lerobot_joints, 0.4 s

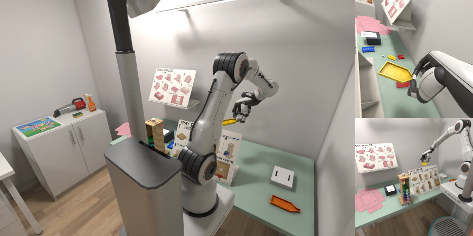R joints 5 23 94 25 67 -94, 646 99 1063, -16 12 -98, 62 78 -1, 3, tips 24 49 154, 27 82 157, 9 64 89, -14 61 80, -31 59 73. Torso joints 571. Base. Camera -331 -280 1561, 66 62 -42, 66 -75 -5
{"j1.pos": 5.0, "j2.pos": 23.4, "j3.pos": 93.8, "j4.pos": 25.4, "j5.pos": 67.3, "j6.pos": -93.7, "grip.pos": 2, "thumb_x.pos": 24.4, "thumb_y.pos": 48.7, "thumb_z.pos": 153.8, "index_x.pos": 26.7, "index_y.pos": 82.2, "index_z.pos": 156.7, "middle_x.pos": 9.0, "middle_y.pos": 64.1, "middle_z.pos": 89.0, "ring_x.pos": -14.5, "ring_y.pos": 60.6, "ring_z.pos": 79.6, "little_x.pos": -31.0, "little_y.pos": 58.9, "little_z.pos": 72.7, "t1.pos": 570.9, "forward.pos": 0.0, "left.pos": 0.0, "turn_left.pos": 0.0}

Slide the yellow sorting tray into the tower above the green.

{"j1.pos": -1.7, "j2.pos": 4.9, "j3.pos": 109.4, "j4.pos": 26.2, "j5.pos": 53.8, "j6.pos": -67.1, "grip.pos": 0, "thumb_x.pos": 26.3, "thumb_y.pos": 62.4, "thumb_z.pos": 147.8, "index_x.pos": 28.5, "index_y.pos": 69.0, "index_z.pos": 149.5, "middle_x.pos": 9.0, "middle_y.pos": 63.6, "middle_z.pos": 89.3, "ring_x.pos": -14.6, "ring_y.pos": 60.8, "ring_z.pos": 79.4, "little_x.pos": -30.3, "little_y.pos": 58.7, "little_z.pos": 73.2, "t1.pos": 570.9, "forward.pos": 0.0, "left.pos": 0.0, "turn_left.pos": 0.0}
